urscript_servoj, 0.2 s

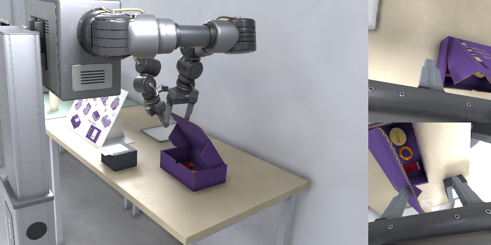R joints 91 13 -105 109 -63 -1 93, 435 -26 264, -6 20 -98, -100 -4 5, 84. L joints 85 23 -125 113 -47 -46 -9, 504 163 168, 47 -9 -88, -2 -100 9, 0. Torso joints 916. Base. Camera -340 -1161 716, 55 77 -32, 82 -56 6
servoj([1.5954, 0.2245, -1.8332, 1.8948, -1.1082, -0.0164, 1.6173]) # right
rq_move(60) # right
servoj([1.4903, 0.4072, -2.1887, 1.9808, -0.8147, -0.7959, -0.1590]) # left
rq_move(255) # left
set_torso([0.916])
set_base([0.000, 0.000, 0.0000])

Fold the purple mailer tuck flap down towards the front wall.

servoj([1.5519, 0.2264, -1.8536, 1.9352, -1.0940, -0.0805, 1.6396]) # right
servoj([1.4740, 0.4327, -2.1460, 1.7144, -0.6072, -0.5086, -0.4453]) # left
set_base([0.000, 0.000, 0.0001])
